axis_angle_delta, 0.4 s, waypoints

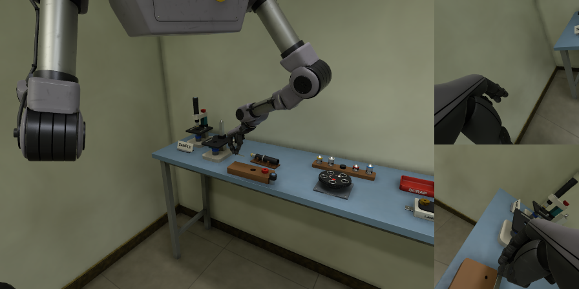R 237 -344 89, 1 0 -100, 98 18 1, 0, tips 15 41 124, 21 54 125, 5 59 125, -12 41 57, -27 39 53. L 330 301 256, 0 -1 -100, -99 14 -1, 96, tips 15 12 123, 26 -105 124, 5 -106 125, -16 -106 122, -40 -102 103. Base. Camera -614 328 561, 77 -52 -37, -57 -82 -4

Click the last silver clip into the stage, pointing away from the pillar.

right position: 3.8 -0.8 2.3; rotation: -0.01 -0.03 -1.00 24.2; gripper: 0.0; thumb: 0.4 2.7 -1.3; index: -0.1 -1.3 -0.7; middle: 0.0 -1.6 -0.8; ring: 0.0 0.1 -0.1; little: 0.0 0.1 -0.1
left position: 0.0 0.0 0.0
